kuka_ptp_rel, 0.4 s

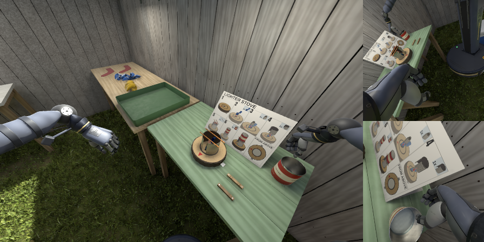R joints 107 93 -118 91 82 -57 17, 434 -586 146, -23 7 -97, 93 -27 -24, 34, tips 15 23 124, 21 72 126, 4 72 125, -12 72 122, -28 74 109. L joints 89 62 -98 88 125 -75 -85, 490 298 178, 1 3 -100, 23 97 3, 23, tips 15 -28 124, 21 -66 125, 4 -66 125, -12 -67 122, -27 -69 110. Torso joints 750. Base. Camera 134 -8 650, 75 -7 -65, -9 -100 0

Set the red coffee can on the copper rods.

R: PTP_REL {A1 -3.92, A2 -0.47, A3 -2.49, A4 -0.01, A5 -2.57, A6 5.65, A7 6.69}
R: GRIP(34.1)
L: PTP_REL {A1 -0.02, A2 -0.01, A3 0.00, A4 -0.07, A5 0.02, A6 -0.01, A7 -0.06}
L: GRIP(23.5)
